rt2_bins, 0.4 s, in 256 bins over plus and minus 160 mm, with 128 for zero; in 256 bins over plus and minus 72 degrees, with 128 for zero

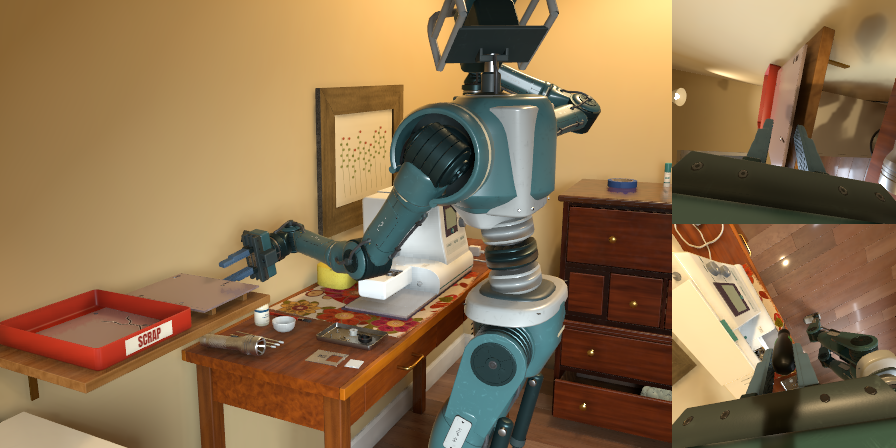R 212 -450 1205, 0 0 -100, -97 24 0, 25. L 554 201 961, 22 95 -20, -4 -20 -98, 30. Base. Camera -393 1353 1382, 49 -85 -21, -87 -50 -2

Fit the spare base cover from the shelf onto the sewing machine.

0 128 128 128 128 128 128 254 128 140 127 128 128 128 185 128 128 128
